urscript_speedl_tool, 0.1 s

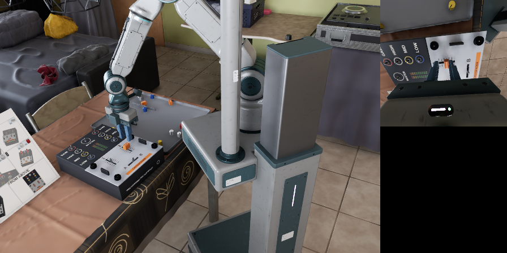R -278 717 1023, -1 100 1, 82 1 -57, 24. Base. Camera 842, -3 56 83, 100 6 0

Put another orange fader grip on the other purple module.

speedl(in_tool([0.193, -0.133, 0.039, 0.01, 0.00, 0.20]), a=5)
rq_move(198)
set_base([0.000, 0.000, 0.00])
